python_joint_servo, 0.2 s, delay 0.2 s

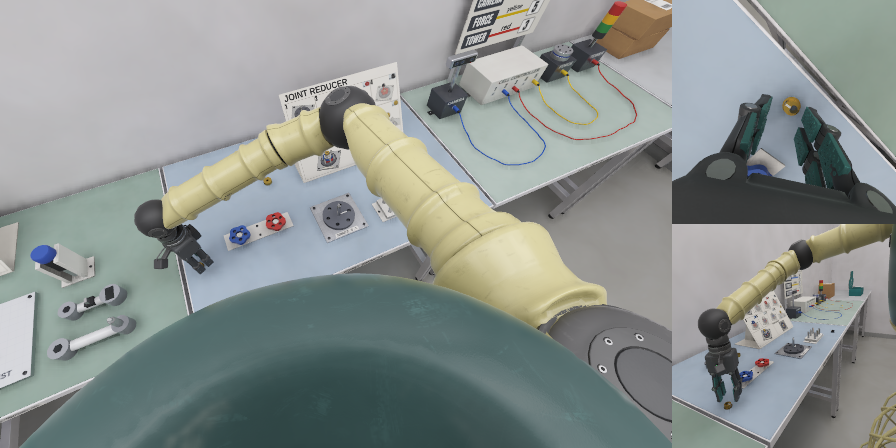R joints 79 -6 67 88 79 69 -31, 546 309 48, 0 -1 -100, 77 63 0, 42. Torso joints 845. Base. Head -12 60. Camera 116 -15 857, 50 -10 -86, -21 -98 0
arm.servo_j([1.379, -0.103, 1.178, 1.532, 1.383, 1.204, -0.547])
arm.gripper.move(0.042)
torso.move(0.845)
base.move(0.000, 0.000, 0.000)
head.move(-0.207, 1.039)

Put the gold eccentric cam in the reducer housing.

arm.servo_j([1.349, -0.133, 1.160, 1.476, 1.373, 1.186, -0.562])
